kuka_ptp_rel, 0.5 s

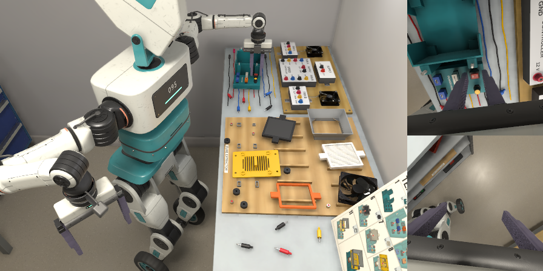R joints 82 112 -54 125 -70 111 -139, 220 -470 229, 0 0 -100, -40 -92 0, 128. L joints 104 120 -102 99 89 -92 -90, 200 619 59, 4 -10 -99, 94 35 0, 33. Torso joints 373. Base. Camera 705 -711 993, -39 61 -69, 87 48 -6

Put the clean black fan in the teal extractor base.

R: PTP_REL {A1 0.04, A2 -0.29, A3 0.47, A4 -0.22, A5 0.21, A6 0.50, A7 0.20}
L: PTP_REL {A1 0.39, A2 -10.78, A3 3.68, A4 -1.20, A5 3.07, A6 -1.29, A7 30.19}
L: GRIP(72.6)
SET_torso({t1 -2.3})
